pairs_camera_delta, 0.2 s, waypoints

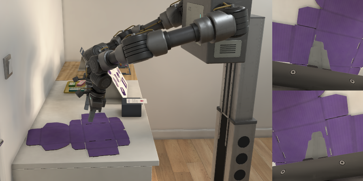R -256 88 1806, -21 98 6, -21 -10 97, 0. L -206 130 1590, -27 87 42, -20 -48 85, 0. Base. Camera 745, 1 -95 -31

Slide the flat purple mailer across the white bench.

R: position x=+0 y=+0 z=+0 rotation rx=-0.1 ry=-0.1 rz=+0.0 | L: position x=-7 y=+20 z=+26 rotation rx=+0.5 ry=-0.6 rz=+1.0 grip=+1 | base forward=+0 left=+0 turn_left=+0.0
